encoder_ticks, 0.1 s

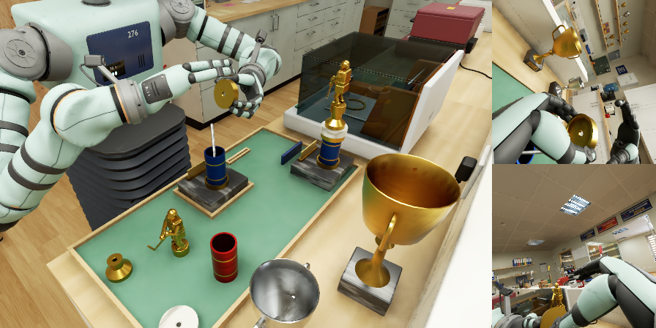R joints 35 42 -1 119 102 -49 49, 486 -118 1160, 0 97 -26, 87 13 48, 81, tips 12 -10 104, 18 88 105, 3 89 105. L joints 58 42 -44 112 74 -26 130, 489 -62 1111, -17 -95 27, -83 29 48, 48, tips 13 -9 104, 18 -69 105, 3 -70 105. Torso joints 231. Camera 819 -492 1351, -45 66 -60, 83 56 -1
2449,2528,2041,3407,3207,1492,2611,81,12,-10,104,18,88,105,3,89,105,2711,2522,1544,3318,2895,1754,3525,48,13,-9,104,18,-69,105,3,-70,105,231

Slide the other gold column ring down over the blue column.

2450,2528,2041,3407,3207,1492,2610,81,12,-10,104,18,88,105,3,89,105,2698,2471,1568,3304,2884,1770,3581,33,14,-22,104,17,-60,104,4,-66,105,231
